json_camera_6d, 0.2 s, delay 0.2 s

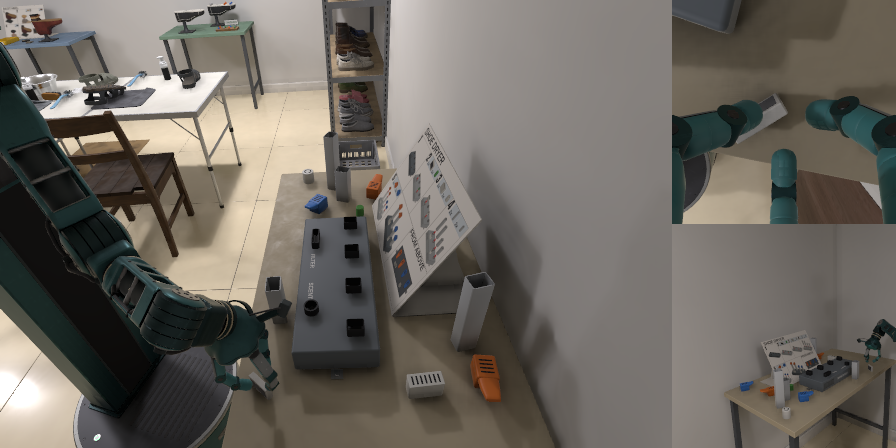R -135 270 663, 27 81 52, -19 58 -80, 34, tips 0 -25 153, 22 13 153, -22 13 153. Base. Camera 689, -6 -78 -62
{"arm": {"position": [-0.135, 0.270, 0.663], "rotation": [0.945, -0.117, -0.305, -0.185, 0.576, -0.796], "gripper": 0.034, "thumb": [0.000, -0.025, 0.153], "index": [0.022, 0.013, 0.153], "middle": [-0.022, 0.013, 0.153]}, "base": [0.000, 0.000, 0.000]}

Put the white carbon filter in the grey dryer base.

{"arm": {"position": [-0.134, 0.276, 0.668], "rotation": [0.946, -0.116, -0.304, -0.185, 0.575, -0.797], "gripper": 0.034, "thumb": [0.000, -0.025, 0.153], "index": [0.023, 0.013, 0.153], "middle": [-0.022, 0.013, 0.153]}, "base": [0.000, 0.000, 0.000]}
